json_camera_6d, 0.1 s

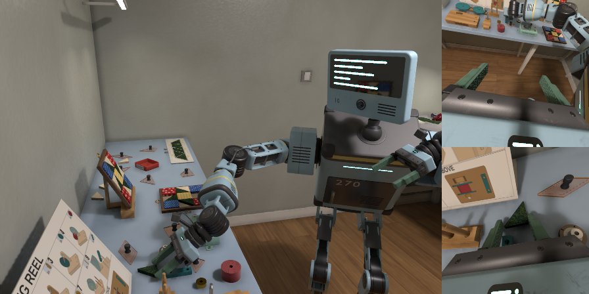R -181 349 911, -77 63 -9, -34 -28 90, 52. L 516 89 982, -84 52 13, -7 -34 94, 110. Base. Camera 637, 0 -95 -31
{"right": {"position": [-0.181, 0.349, 0.911], "rotation": [-0.536, -0.726, -0.431, -0.337, -0.284, 0.898], "gripper": 0.052}, "left": {"position": [0.516, 0.089, 0.982], "rotation": [-0.534, -0.782, -0.321, -0.068, -0.338, 0.939], "gripper": 0.110}, "base": [0.000, 0.000, 0.000]}

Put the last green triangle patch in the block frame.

{"right": {"position": [-0.181, 0.346, 0.911], "rotation": [-0.535, -0.725, -0.433, -0.341, -0.284, 0.896], "gripper": 0.048}, "left": {"position": [0.516, 0.089, 0.982], "rotation": [-0.534, -0.782, -0.321, -0.069, -0.339, 0.938], "gripper": 0.110}, "base": [0.000, 0.000, 0.000]}
